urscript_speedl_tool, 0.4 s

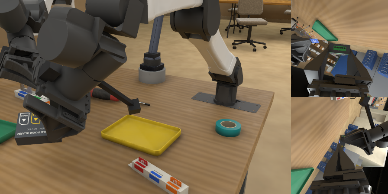R -187 221 558, 38 47 -80, 53 -82 -23, 0. L -160 245 470, -74 65 18, 12 39 -91, 55. Camera 350, 0 37 93, 100 0 0

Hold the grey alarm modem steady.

speedl(in_tool([-0.042, -0.006, -0.011, 0.25, -0.22, 0.96]), a=5) # right
rq_move(255) # right
speedl(in_tool([0.019, -0.012, 0.004, 0.02, 0.01, -0.28]), a=5) # left
rq_move(100) # left
